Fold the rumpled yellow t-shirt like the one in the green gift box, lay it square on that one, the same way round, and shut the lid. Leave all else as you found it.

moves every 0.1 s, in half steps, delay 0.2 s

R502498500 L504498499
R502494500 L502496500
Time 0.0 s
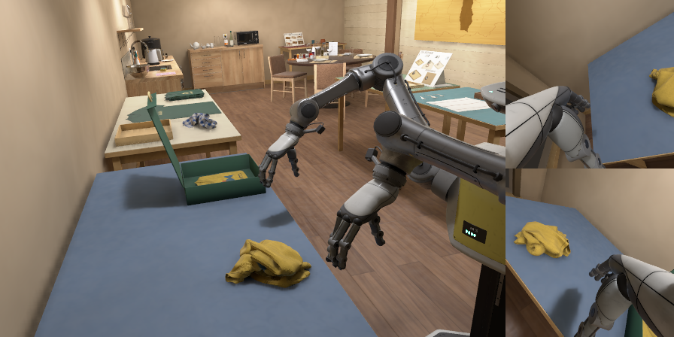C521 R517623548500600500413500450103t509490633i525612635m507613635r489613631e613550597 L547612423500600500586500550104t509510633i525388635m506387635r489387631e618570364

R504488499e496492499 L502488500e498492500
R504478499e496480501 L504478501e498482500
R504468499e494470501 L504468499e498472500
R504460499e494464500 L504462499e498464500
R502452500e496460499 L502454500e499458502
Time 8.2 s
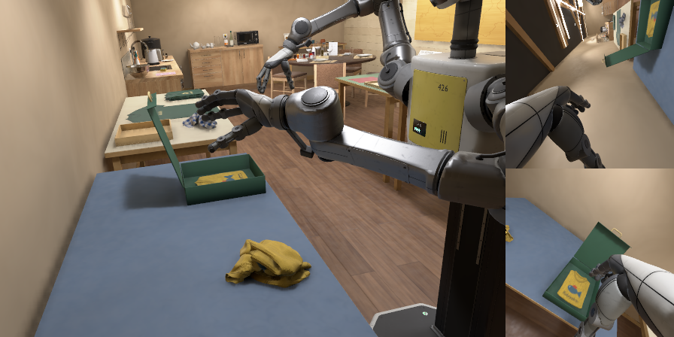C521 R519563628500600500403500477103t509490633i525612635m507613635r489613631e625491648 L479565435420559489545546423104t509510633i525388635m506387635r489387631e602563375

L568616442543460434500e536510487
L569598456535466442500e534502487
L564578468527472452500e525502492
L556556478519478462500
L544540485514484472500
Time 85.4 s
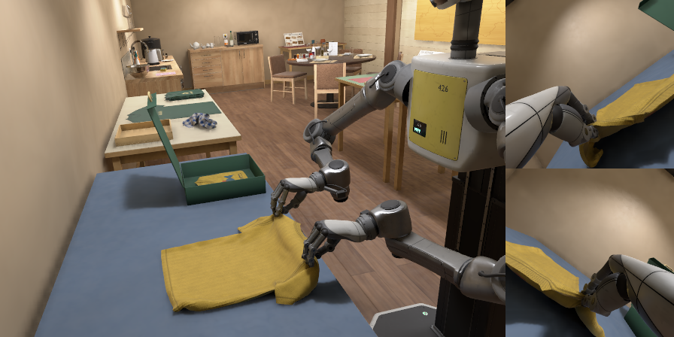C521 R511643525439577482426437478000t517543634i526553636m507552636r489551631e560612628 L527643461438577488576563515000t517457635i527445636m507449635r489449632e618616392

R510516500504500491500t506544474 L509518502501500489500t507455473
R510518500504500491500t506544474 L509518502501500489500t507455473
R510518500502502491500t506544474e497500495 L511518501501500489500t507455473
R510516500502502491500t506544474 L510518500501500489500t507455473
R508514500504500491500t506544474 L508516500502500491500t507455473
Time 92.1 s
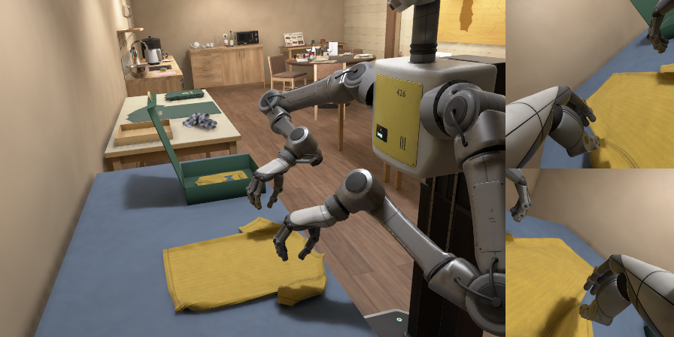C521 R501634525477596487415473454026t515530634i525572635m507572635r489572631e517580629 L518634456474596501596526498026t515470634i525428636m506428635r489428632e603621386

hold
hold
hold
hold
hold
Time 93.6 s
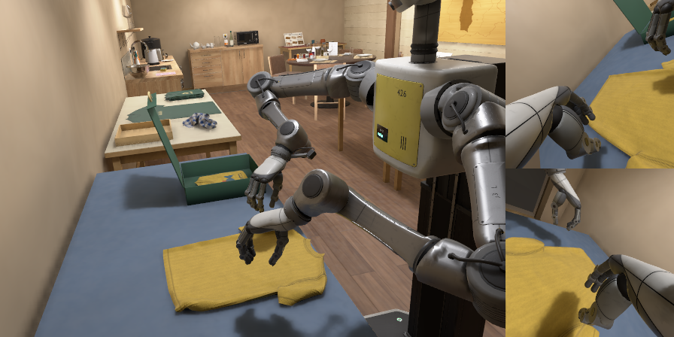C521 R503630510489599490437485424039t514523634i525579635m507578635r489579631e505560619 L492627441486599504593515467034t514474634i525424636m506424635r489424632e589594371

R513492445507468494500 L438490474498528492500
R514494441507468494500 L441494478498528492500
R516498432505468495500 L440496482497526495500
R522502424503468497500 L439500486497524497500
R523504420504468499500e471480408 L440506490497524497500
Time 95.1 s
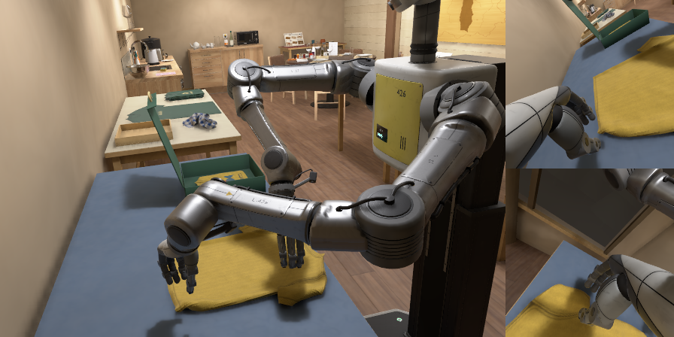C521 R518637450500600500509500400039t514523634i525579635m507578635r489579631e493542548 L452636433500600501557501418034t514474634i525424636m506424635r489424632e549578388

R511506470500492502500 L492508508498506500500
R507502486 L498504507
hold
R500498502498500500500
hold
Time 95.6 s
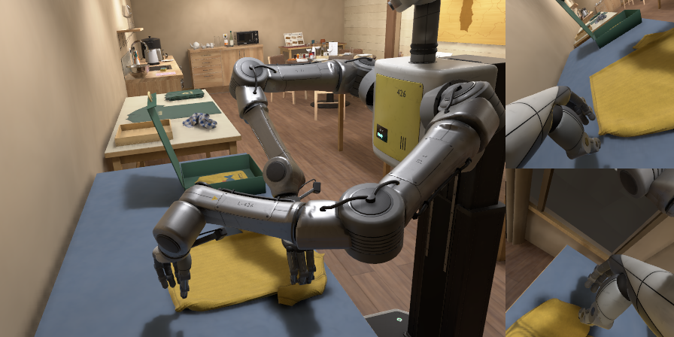C521 R520639442500600500515500401039t514523634i525579635m507578635r489579631e495541539 L450639435500600500553500415034t514474634i525424636m506424635r489424632e546579392

R501498504t500502500i500499500m500499500r500498500 Lt501497500i500502500m500502500r500502500
R503500505t501504500i500496500m500496500r500496500 L505500503500502500500t500498500i500501500m500501500r500504500
R504504507502500500500r500496500 L510504506t501490498i500505499m500502499
R506508509504498499500t501509498i500496499 L515508509502502501500t500498500i500502500m500501500r500502500
R509510510504496501500t500501500i500499500 L519510510505504503500t500497500i500502500
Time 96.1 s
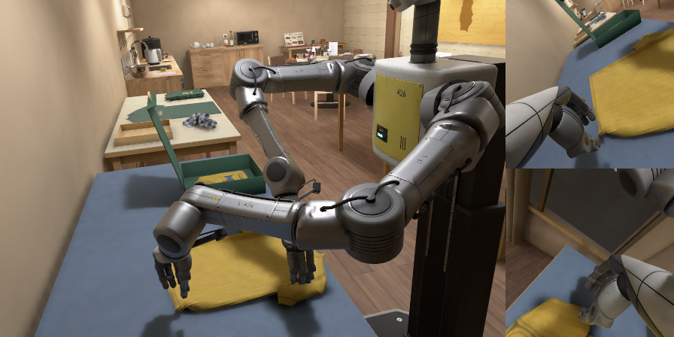C521 R520639443500600501515501401033t515526634i525576635m507575635r489576631e495541539 L451640435500600500552500415029t515471634i525426635m506425635r489427632e546580392

R509514510505496503500t500504499i500498500m500499500 L519514512505506505500t500491498i499505499m500503500
R509518510507498502500t500510498i499494499m500496499 L519520512505506505500t500501500i500501500m500502500
R507522511506496500500t500498500i500501500m500501500 L519522512507506502500
R506524509506496500500t499495501i500502500m500501500 L518524508507506502500
R505526505506496500500 L514526507505506503500
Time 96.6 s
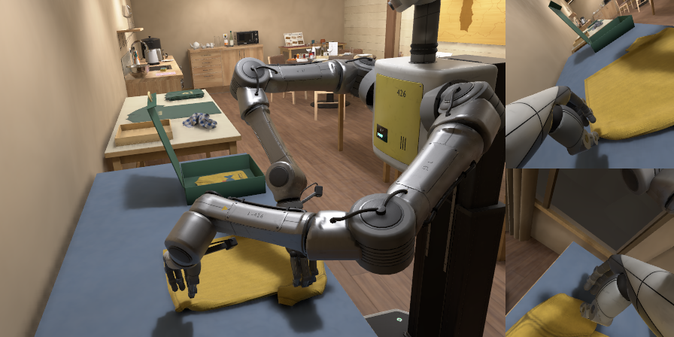C521 R522644445499600506518506402020t516535632i524571634m507572635r489575631e497541536 L455645438497600506548506412022t516467633i525430635m506428635r489427632e550584390

R505526503504498501500 L512526505505504503500i500499500
R503524503502500501500 L509524504
R501522504 L505520503
R503516503 L503516503
R503510503 L503510503
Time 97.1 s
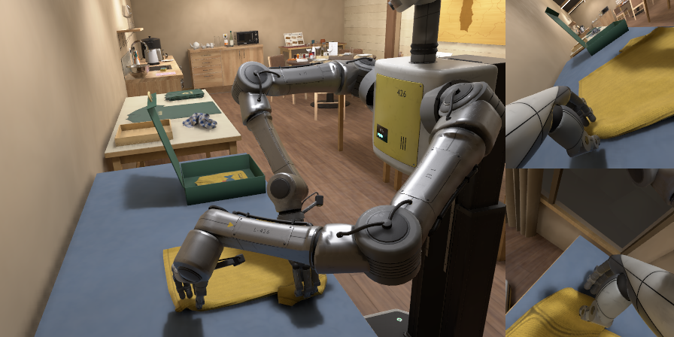C521 R522652446498600510520510402031t515527634i524574635m507574635r489575631e498544532 L457652438495599509545510411025t515470634i525428635m506428635r489427632e552589391

R502504501 L503504503
hold
hold
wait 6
R501500504 L501500504
R501502504 L501502504
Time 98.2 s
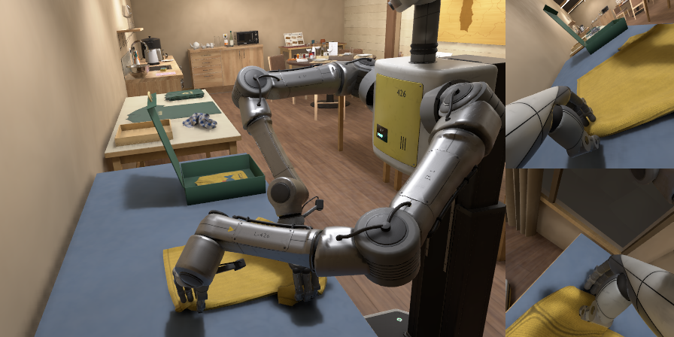C521 R523653446498600509520510402031t515527634i524574635m507574635r489575631e497546532 L458654439495599509545510411025t515470634i525428635m506428635r489427632e553590391

L501502504
R502500501 L502502501
L502504501
R502500501
R501502504
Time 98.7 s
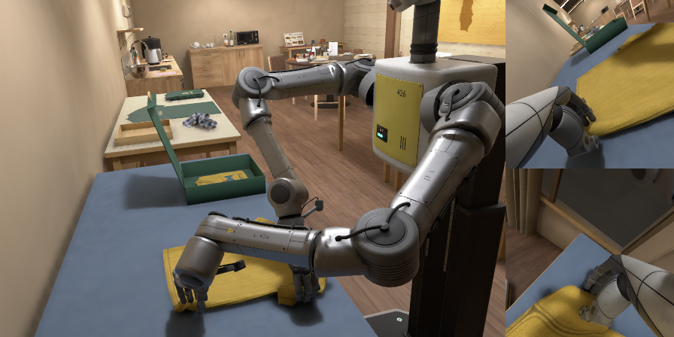C521 R523653446498600509520510402031t515527634i524574635m507574635r489575631e497547532 L457655439495599509545510411025t515470634i525428635m506428635r489427632e552591392

L501500504
L501504504
R502500501 L502504501
R502502501 L502502501
L502502501
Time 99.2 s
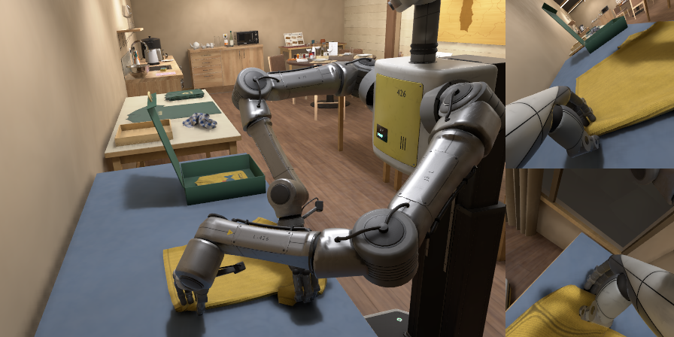C521 R522654446498600509520510402031t515527634i524574635m507574635r489575631e497547532 L457656439495599509545510411025t515470634i525428635m506428635r489427632e552592392

Lt500501500
R501502504 Lt500501501
L503504503t500502501
R500502502
hold
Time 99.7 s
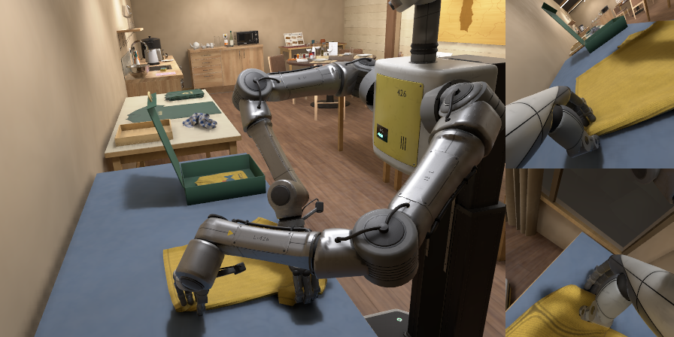C521 R523655446498600509520510402031t515527634i524574635m507574635r489575631e497548532 L457656439495599509545510411025t515469634i525428635m506428635r489427632e552592392

hold
Lt500503500
hold
R501498504t500503500i500499500m500497500r500496500 L501504504t500498500i500503500m500503500r500504500
R501500506t501505500i500497500m500496500r500495500 L501502504t500497500i500505500m500504500r500506500
Rr500495500 L501500506m500504500
R499500504t501504500i500497500m500496500r500495500 Lt501496500i500505500m500505500r500506500
R500500506t500503500i500497500m500496500r500495500 L501502506t501496500i500505500m500505500r500506500
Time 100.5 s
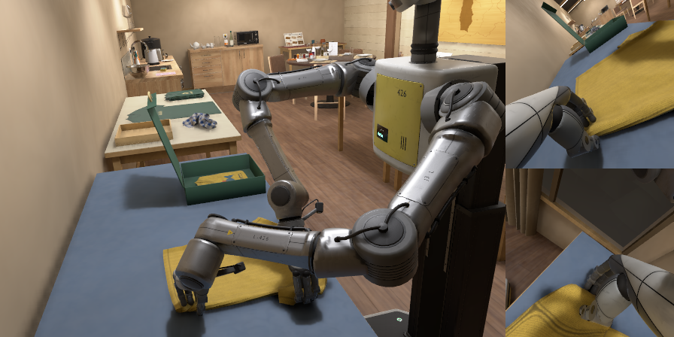C521 R523655447498600509520510402025t515530634i524573635m507571635r489571631e497549533 L457656439495600509545510411021t515469634i525432635m506431635r489432632e552592393

R501502506t500503500m500496500r500495500 L502502508i500505500r500506500
R501502506t500503500i500497500m500496500r500495500 Lt501496500i500505500m500505500r500506500
R500502506t500503500i500497500m500496500r500495500 L501500506t501496500i500505500m500505500r500506500
R500502506t501503500m500496500r500495500 L501502506t501495500i500506500r500506499
R501504506t501503500i500497500m500496500r500495500 L502502508t501495500i500506500m500505500r500506499
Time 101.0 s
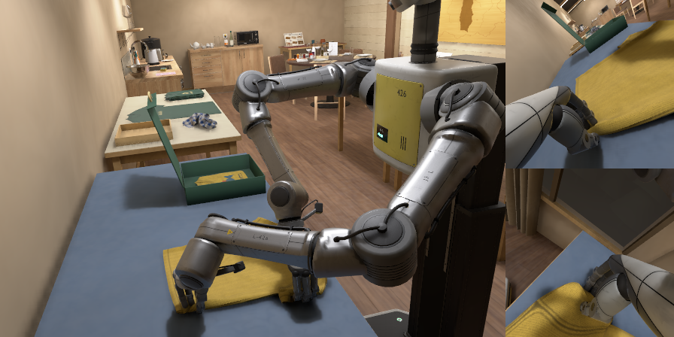C521 R522656448498600509520510402015t516535634i524568635m507565635r489563631e497549534 L457656440495599509545510411009t516464634i525439636m506439635r489441632e552592393

Rt501503500i500497500m500496500r500495500 Lt501495500i500506499m500505500r500506500
R501502504t500503500i500497500m500496500r500495500 Lt501495500i500507499
Rt501504500i500497500m500496500r500494500 Lt501494500m500505500
Ri500497500m500495500r500494500 L503504503t501493500m500505500
Rt501505500i500496500m500495500 Lt501496499i499503499m500503500
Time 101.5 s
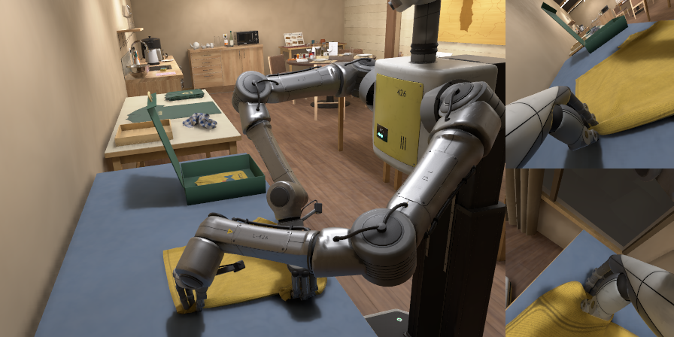C521 R522656448498600510520510402007t517539634i524564635m507559635r489555632e497550534 L457656441495599509545510411001t516462635i526445636m506444636r489449632e552592393

Rt501505500m500495500 Lt503478492i496512495m500506496
Rt501506500i500496500m500495500 Lt505461481i493521490m499511493
Rt500501499i500496500m500495499 L502504501t507450471i491527485m499515491
Ri500496500 Lt507452472
Ri500495500m500497499 Lt507453472
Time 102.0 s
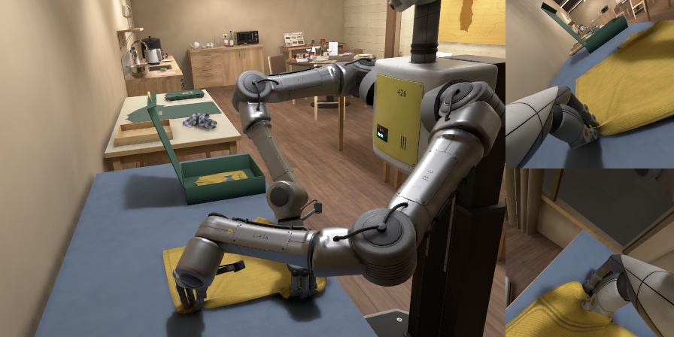C521 R522656448498600510520510402001t517539636i525559635m507555637r489551632e497549534 L457656441495599509545510411000t517459635i526446636m506445635r489449632e552592393

Ri500495500 Lt507453472
Ri500495499 Lt507454473
Rt501510497i499495498m499496498 Lt507454473
Rt503527489i497487493m499491495 Lt507454473
Rt506542479i494479489m498486492 Lt507454473
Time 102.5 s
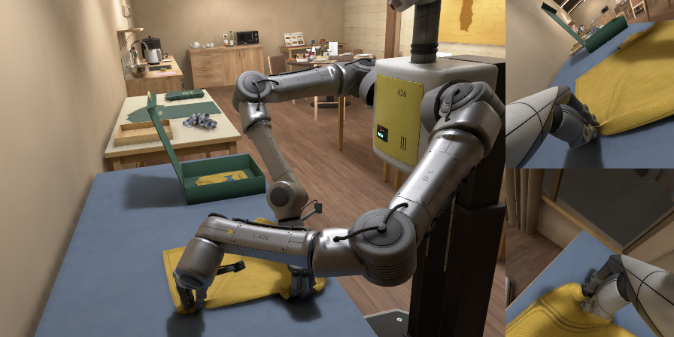C521 R522656448498600509520510402000t516538635i525554636m507554636r489551632e497550534 L457656441495599509545510411000t517458635i526445636m505446635r489449632e552592393

Rt507546474i494477487m498484491 Lt507454473
R502502501t506545475 Lt507454473
Rt506545475 Lt507454473
Rt506544475i494476487 Lt507454473
Rt506544475 Lt507454473
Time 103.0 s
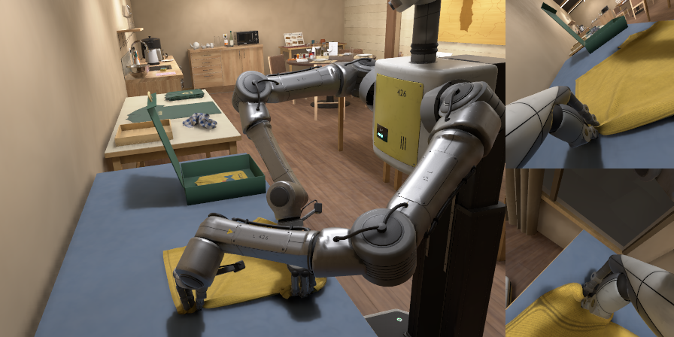C521 R522656448498600510520510402000t517541634i525554635m507554636r489551632e497550534 L457656441495599509545510411000t517458635i526445636m505446635r489449632e552592393

R501496504t506544475 L500500502t507454473
R501490504t506545475 L501498504t507454473
R500486506t506545475i494475487 L501494506t507454473
R499482511t506545475 L501492506t507454473
R499478513t506545474 L502488508498502500500t507454473
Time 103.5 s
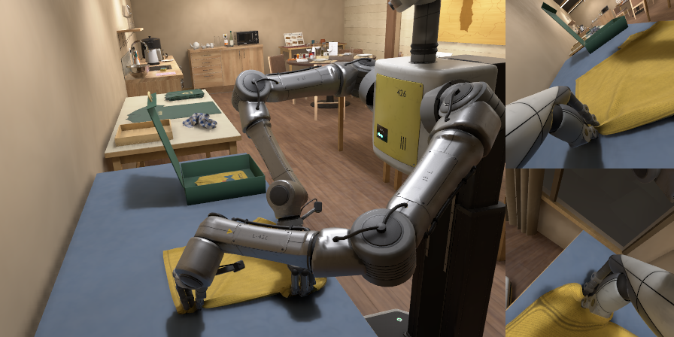C521 R522655449498600510520510402000t517541634i525554635m507554637r489551632e496548535 L457656441495599509545510411000t517458635i527445636m505446635r489449632e552592393

R498476515496500499500t506545474i493474486 L500486508496502499500t507454473
R498474517493500498500t507545474 L498486509493500498500t507454473
R495474522491500498500t506545474 L499488511491500496500t507454473
R494476526489500499500t506545474 L500486515490502494500t507454473
R495476528487500497500t506545474 L498486515488502495500t507454473
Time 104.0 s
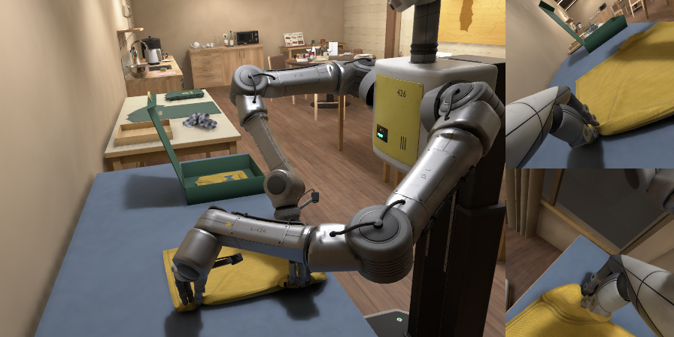C521 R521649452499600505520505402000t517541634i526554636m507554637r489551632e494546543 L456653442497600505544505411000t517458635i527445636m505446635r489449632e550589394

R494478532487500497500t506545474 L498486517488500495500t507454473
R492478535487498497500t506545474 L498486517488500495500t507454473
R491480539489498497500t506545474 L497488519488502495500t507454473
R491484539487500497500t506545474 L497490519486502495500t507454473
R490488542487500497500t506545474 L497492521486502495500t507454473
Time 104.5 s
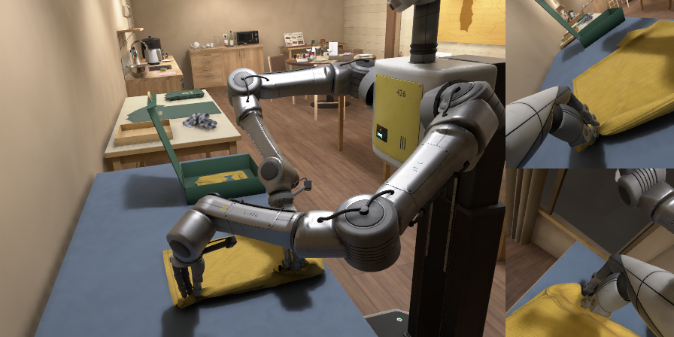C521 R518643460501600493521493402000t517541634i526554636m507554637r489551632e491551561 L455650446503600494543494410000t517458635i527445636m505446635r489449632e544585397

R490492544487500497500t506545474 L497494521486502495500t507454473
R490494544487500497500t506545474 L495494520488500493500t507454473
R490500544486500495500t506545474 L495496520488500493500t507454473
R490504542486500495500t506545474 L497498519486502495500t507454473
R490506542487500497500t506545474 L499500519486502495500t507454473
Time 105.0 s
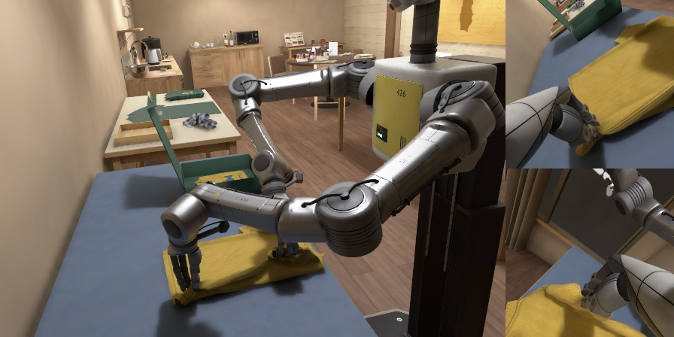C521 R515641472504598479520479404000t517541634i526554636m507554637r489551632e492559582 L454649451509598481541479411000t517457635i527445636m505446635r489449632e538582404

R491510539487500497500t506545474 L496500517488500495500t507454473
R492512535487500497500t506545474 L498502517488500495500t507454473
R491516531487500497500t506545474 L498504515489502497500t507455473
R493518529487500497500t506545474 L500504515489502497500t507455473
R494518524489500499500t506545474 L499504511488500495500t507455473
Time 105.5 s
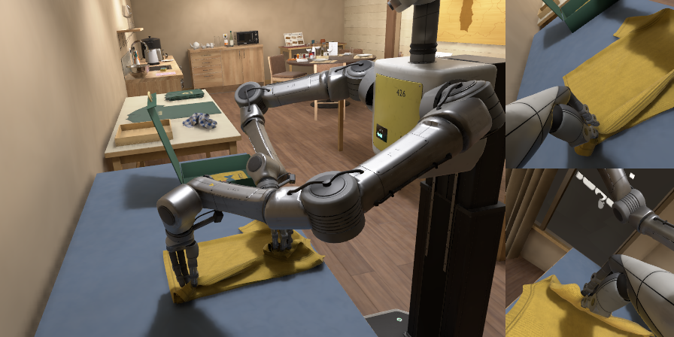C521 R512644481507594467519467408000t517541634i526554636m507554637r489551632e497569599 L453650455513594470539467414000t517457635i527445636m505446635r489449632e533580411

R495518520489500499500t506545474 L499504511488502495500t507455473
R496518517491500498500t506545474 L500506508491502496500t507455473
R500518515491500496500t506545474 L500506508491500498500t507455473
R501516512491500498500t506545474 L501504506491500498500t507455473
R500516510492500500500t506545474 L501504504493502496500t507455473
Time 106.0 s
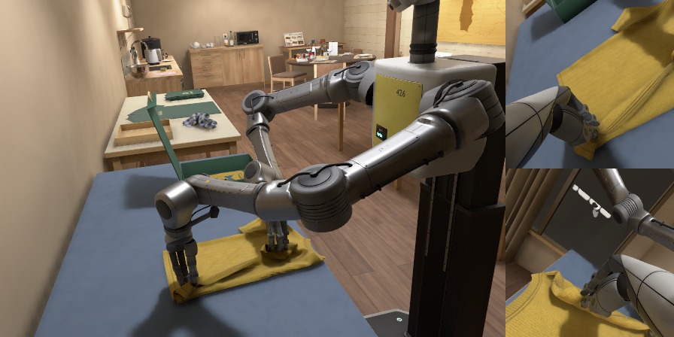C521 R511649486509591459518458411000t517542634i526554636m507554637r489551632e502578607 L452652457517591461537458417000t517457635i527445636m505446635r489449632e529579419

R500514506494500500500t506545474 L501504504493502498500t507455473
R500512506494500500500t506545474 L503504503496500499500t507455473
Rt506545474 L504502501498500499500t507455473
R502500500t506545474 Lt507455473
Rt506545474 Lt507455473
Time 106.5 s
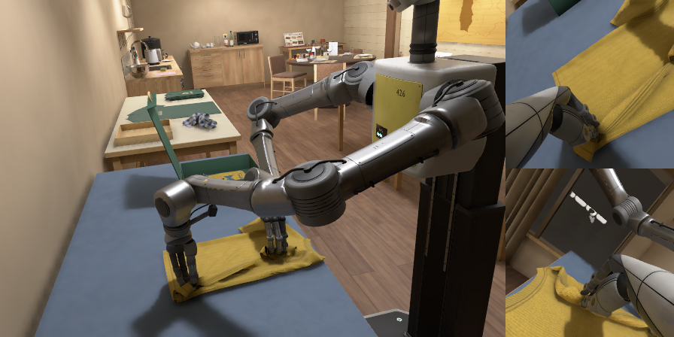C521 R510652488509588454518453414000t517542634i526554636m507554637r489551632e506584610 L452653458519588457535453419000t517457635i527445636m505446635r489449632e527579423

Rt506545474 Lt507455473
Rt506545474 Lt507455473
Rt506545474 Lt507455473
Rt506545474 L503498497t507455473
R503500497t506545474 L503498495t507455473
Rt506545474 Lt507455473
Rt506545474 Lt507455473
Rt506545474 L504498499t507455473
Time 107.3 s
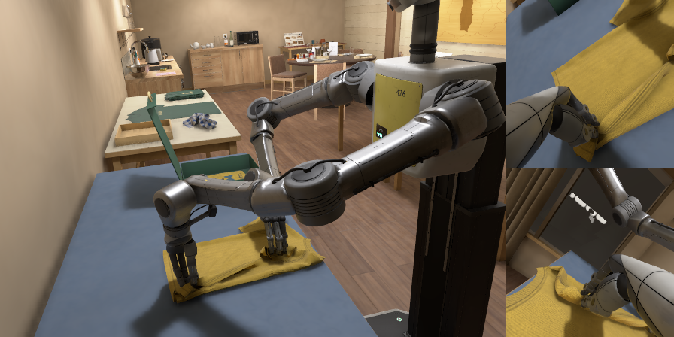C521 R510652487509588454518453414000t517542634i526554636m507554637r489551632e506584610 L452653457519588457535453419000t517457635i527445636m505446635r489449632e527579423

Rt506545474 Lt507455473
Rt506545474 Lt507455473
Rt506545474 L504498499500502500500t507455473
Rt506545474 L502498501500504500500t507455473
Rt506545474 L502498501500508500500t507455473
Rt506545474 L503498503500514500500t507455473
Rt506545474 L503498503500518500500t507455473
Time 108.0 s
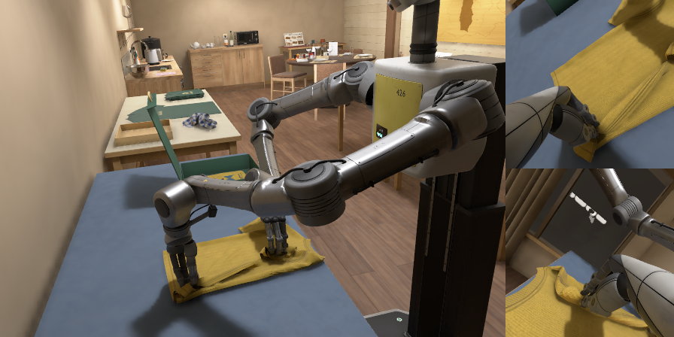C521 R510652487509588454518453414000t517542634i526554636m507554637r489551632e506584610 L452653458517588456532453418000t517457635i527445636m505446635r489449632e527579423

Rt506545474 L503496503500520500500t507455473
Rt506545474 L503496505500520500500t507455473
Rt506545474 L501496506500520500500t507455473
Rt506545474 L501496506500520500500t507455473e494490516
R502498500500500498500t506545474 L503496505500522500500t507455473
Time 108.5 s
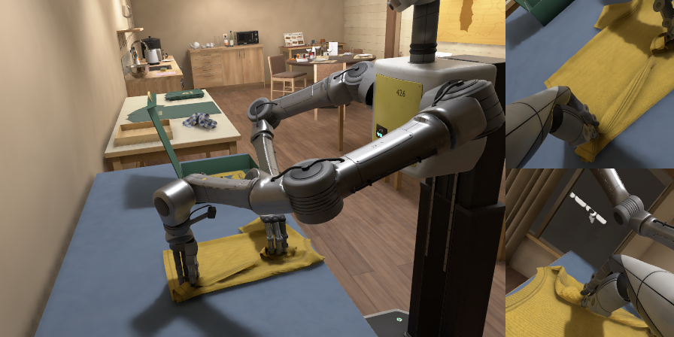C521 R510652487509588454518453414000t517542634i526554636m507554637r489551632e506584610 L451653459509588454515453413000t517457635i527445636m505446635r489449632e526579425

Rt506545474 L503496503500520500500t507455473
Rt506545474 L503498503500516500500t507455473
Rt506545474 L502498501500514502500t507455473
Rt506545474 L502498500500510502500t507455473
Rt506545474 L504498499500506500500t507455473
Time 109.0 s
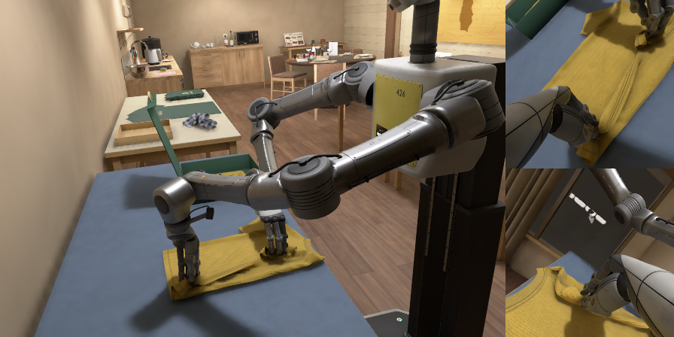C521 R510652487510588454518453414000t517542634i526554636m507554637r489551632e506584610 L451653460500588453501453412000t517457634i527445636m505446635r489449632e526577427

Rt506545474 Lt507455473
Rt506545474 Lt507455473
Rt506545474 Lt507455473
Rt506544475 Lt507455473
Rt505539479i494478489m498487492r500503500 Lt505460478i492524488m501510494r500497500
Rt502519491i497495496m499499496r500509500 L501496498t502481491i496508496m501498498r500491500
Rt499496499i500513501m499514500r500520502 Lt499505499i499490500m501487500r500479502
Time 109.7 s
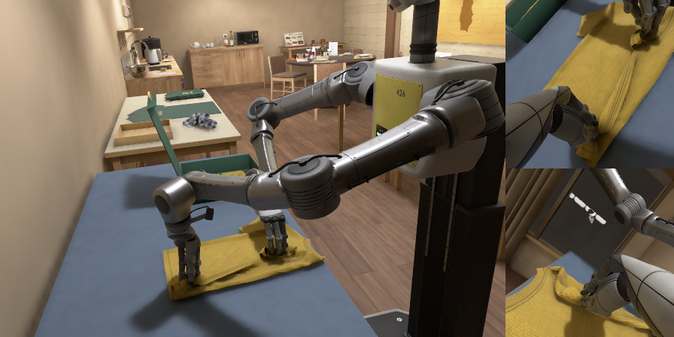C521 R510652487510588454518453414000t517542634i525555636m507555637r489553632e506584610 L451653460500588453500453412000t517457634i527444636m507446635r489448632e525577427

R504496499t498489500i500513499m499517500r500514500 L504494499t498513500i499485499m499485500r500486500
Rt497485501i500515499m499515499r500509499 Lt497517501i499483499m499485501r500491499
Ri500509499m500507499r500504498 Lt498512501i499490499m500492501r500496498
Rt499496500i500504500m500501499 L504496499t499504500i499498500m500498500
Rr500502500 Lt500499500m500501500r500498500
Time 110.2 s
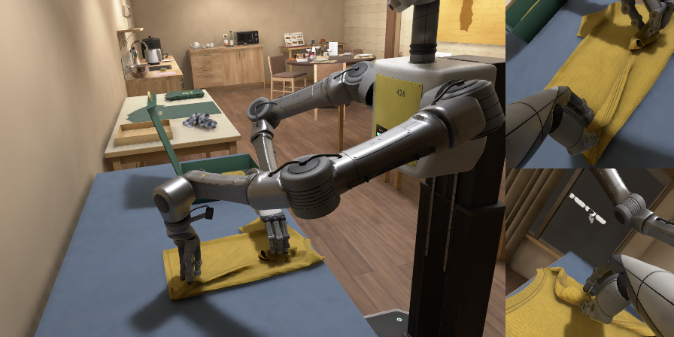C521 R510652487510588454518453414026t515529634i525572635m506572635r489570631e506584610 L451652460500588453500453412027t515471634i525427635m506428635r489430631e525577427

R500498502502500501500t500501500i500498500m500498500 L501498504i500502500
R500500508i500499500 L499500511
R498500515504500501500 L495500522
R498500523507500502500 L491496531
R495498530509500502500 L490490535
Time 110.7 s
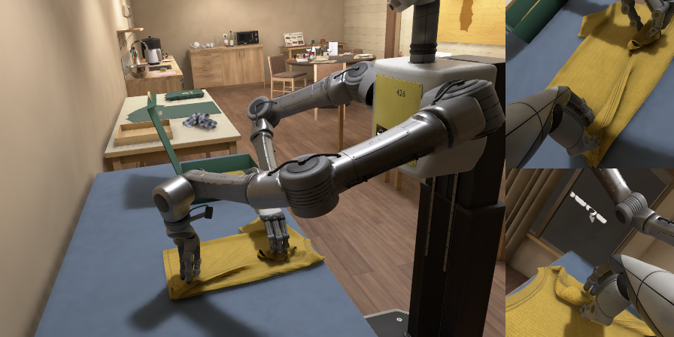C521 R510652489509589456518455413024t515530634i525571635m506570635r489571631e506582611 L450653463500588453500453412024t515469634i525429635m506429635r489429631e525577430

R494496534509500502500 L490486533502498501500
R493494537511500503500 L495484522507494502500
R494494534513500503500 L500484506511490503500
R495494530515502502500 L503482495516486504500
R494494524515506502500 L505482495517486504500
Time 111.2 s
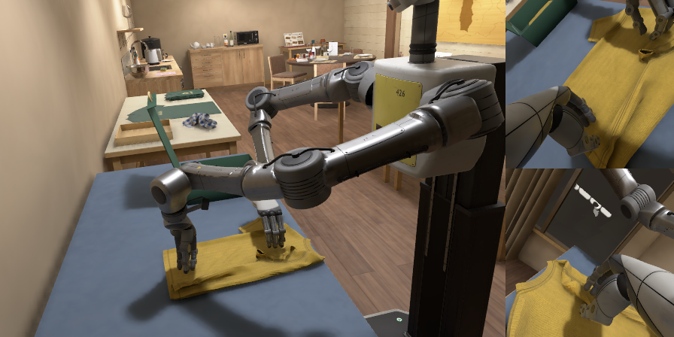C521 R508652499507593464519463409024t515530634i525571635m506570635r489571631e505572615 L447649470501590457504457410024t515469634i525429635m506429635r489429631e523576434

R495490522515508500500 L505482495516488504500
R495486520513508501500 L503482497515488502500
R492484518513508501500 L503484497515488502500
R490482517515508500500 L505482495516486504500
R489480515515508502500 L505480495516486504500
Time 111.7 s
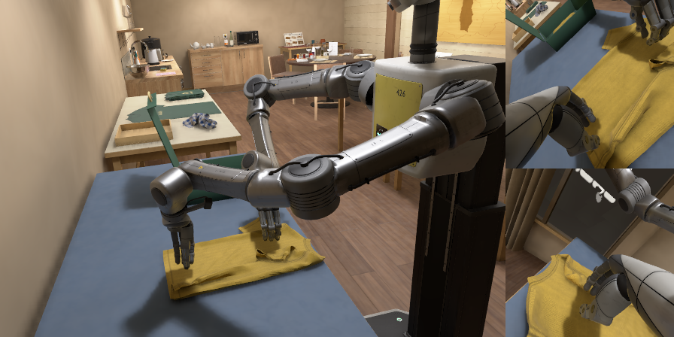C521 R505649507504597477512477404024t515530634i525571635m506570635r489571631e504561616 L448645470502596472518472406024t515469634i525429635m506429635r489429631e526577424

R489478513513508503500 L505480495515488502500
R491474513513508501500 L505480497515488502500
R488472511515508500500 L505478497516488504500e514500472
R487470507515508500500 L507478496517488504500
R489468505513508501500 L509478496517486502500
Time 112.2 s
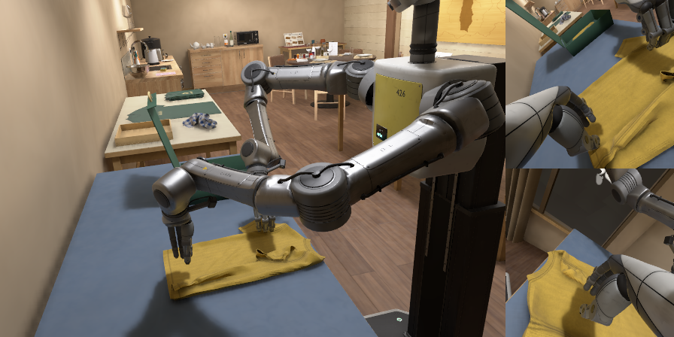C521 R501643511501599488505488401024t515530634i525571635m506570635r489571631e502548613 L448640470502599485529485405024t515469634i525429635m506429635r489429631e530578415

R488470503513508503500 L507480496515488502500
R490472500513508501500 L507480496513490503500
R493476498508506500500 L507484496509492502500
R495482497506504500500 L506488499507494502500
R498488499504502501500 L504492499504496501500
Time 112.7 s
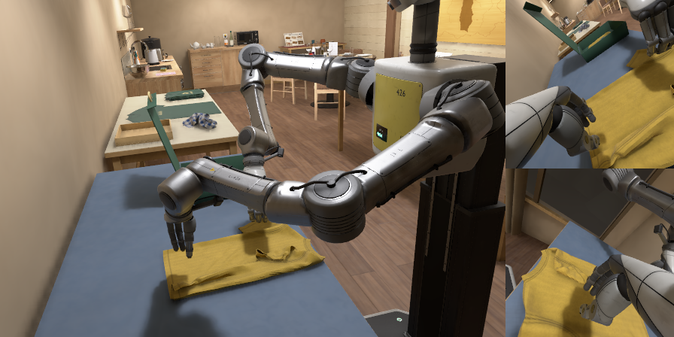C521 R498636512500600498498498400024t515530634i525571635m506570635r489571631e501534608 L449636469500600498539498408024t515469634i525429635m506429635r489429631e535580408

hold
hold
hold
hold
R502500491502498501500 L501498496502500501500
R502500483506498500500 L498498490505500503500
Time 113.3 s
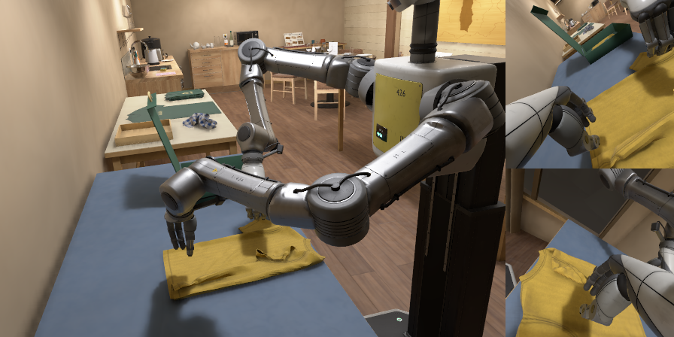C521 R497635512500600500497500400024t515530634i525571635m506570635r489571631e500531606 L449635469500600499540499408024t515469634i525429635m506429635r489429631e536580407

R503498470508496500500 L496500483509502504500
R502498458511494501500 L494500477514502505500
R502500450515494502500 L493502473516504506500
R503502446517494502500 L490504469516504506500
R503502446519492501500 L491506471518504508500
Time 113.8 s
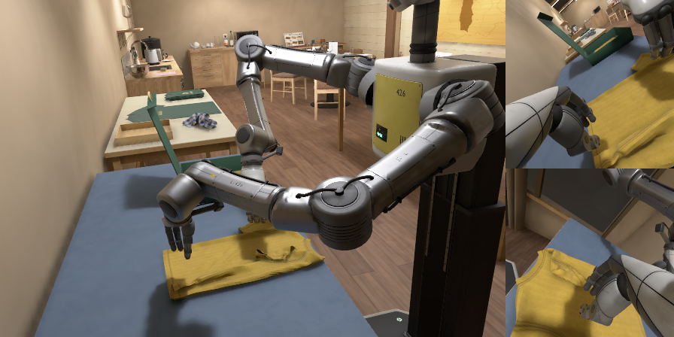C521 R497635505499600507501507400024t515530634i525571635m506570635r489571631e496525590 L447635466497600507539508408024t515469634i525429635m506429635r489429631e538583405

R504502450519490501500 L491506473518504508500
R503504454519492501500 L496510474518504508500
R504506458519492501500 L496512476518504508500
R505506462519492501500 L497512480520504507500
R504506468517492504500 L498514482518504508500
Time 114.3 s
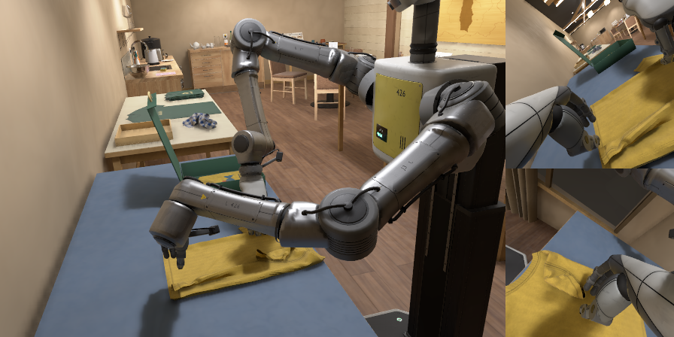C521 R497637492498597524508525403024t515530634i525571635m506570635r489571631e500510553 L444638459491596525534527410024t515469634i525429635m506429635r489429631e540589405

R504510476513494503500 L499514486514502505500
R506514482509496502500 L500516492509502502500
R507516486504498501500e537504425 L500516494505502503500
R505526488502498501500 L501524496
R508540490 L502530493
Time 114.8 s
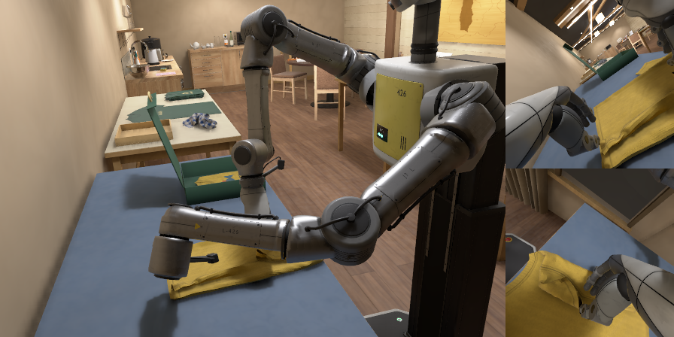C521 R498640484495593537514537408024t515530634i525571635m506570635r489571631e511506526 L443643455487591539529541413024t515469634i525429635m506429635r489429631e540592408

R504544493 L501532496
R503540497 L502530500
R504530499 L502522501
R504522501 L504514499
R504512501 L504504501500500500500
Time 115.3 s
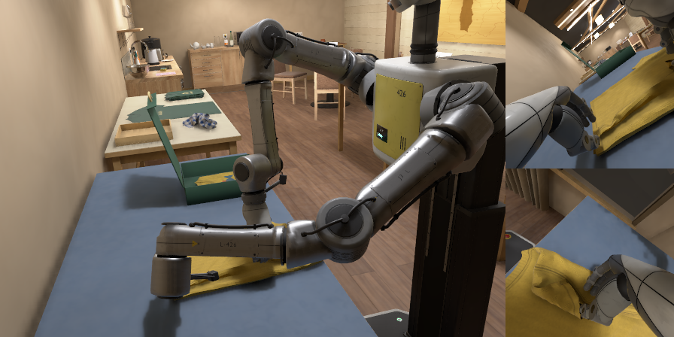C521 R498651481494593538514538409024t515530634i525571635m506570635r489571631e506517527 L443651453487591539529541413024t515469634i525429635m506429635r489429631e538594413

hold
hold
hold
hold
hold
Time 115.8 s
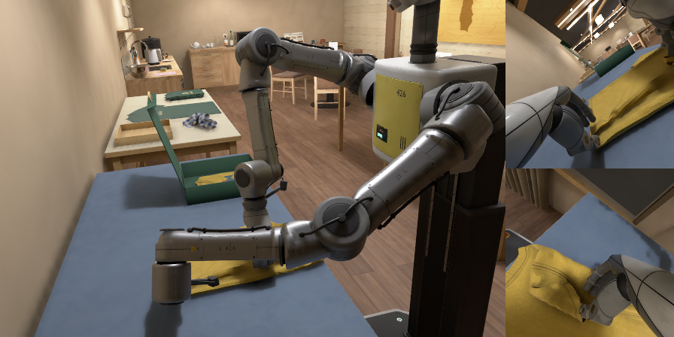C521 R498652481494593537514538408024t515530634i525571635m506570635r489571631e504519529 L443652453487591539529541414024t515469634i525429635m506429635r489429631e538594414

R505500505 L505496503
R506500507 L505496505
L503496505
Rt500503500i500499500r500497500
Rt500508498i499497499m500498499r500495500
Rt501511497i499495499m500497499
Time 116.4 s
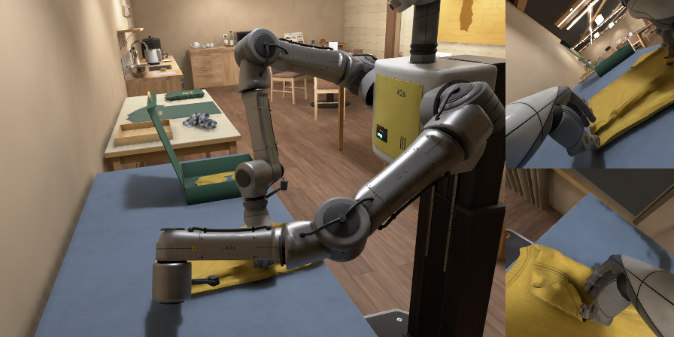C521 R499652482494593537514538408024t515531634i525571635m506570635r489570631e503520530 L443652453487591539529541414024t515469634i525429635m506429635r489429631e538594414

Rt500498501i500501501m500501501r500503500
R502498508m500502501 L503496505
R501498512 L504496509
R500498516500500498500 L503498514
R499500521t500499500 L502498516
